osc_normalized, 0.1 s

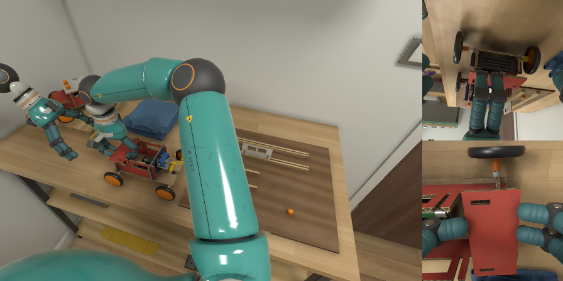R 496 83 90, 0 0 -100, 25 97 0, 42, tips 0 -30 130, 12 29 131, -12 29 131. L 516 192 139, -4 -57 -82, 100 -7 0, 120, tips 0 69 145, 12 -68 146, -12 -68 146. Base. Camera 40 -194 621, 71 -1 -71, 2 -100 3

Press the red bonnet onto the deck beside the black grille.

[-0.005, -0.011, -0.022, 0.011, -0.005, -0.005, 0.57, 0.000, 0.000, 0.000, 0.000, 0.000, 0.000, 0.000, 0.000, 0.000, 0.000, 0.000, 0.000, 0.000, 0.000, 0.000, -0.89, 0.000, 0.000, 0.000, 0.000, 0.000, 0.000, 0.000, 0.000, 0.000, 0.000, 0.000, 0.000]
